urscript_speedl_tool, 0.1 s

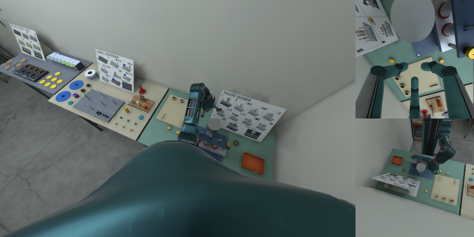R 169 679 432, 0 100 0, -97 0 -26, 34, tips 0 -26 152, 21 12 151, -21 12 151. Base. Camera 902, 0 87 49, 100 0 0

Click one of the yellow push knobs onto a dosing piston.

speedl(in_tool([-0.018, 0.199, 0.088, 0.01, 0.00, 0.22]), a=5)
rq_move(196)
set_thumb([0.000, -0.011, 0.010])
set_index([0.027, 0.015, 0.013])
set_middle([-0.027, 0.015, 0.013])
set_base([0.000, 0.000, 0.00])
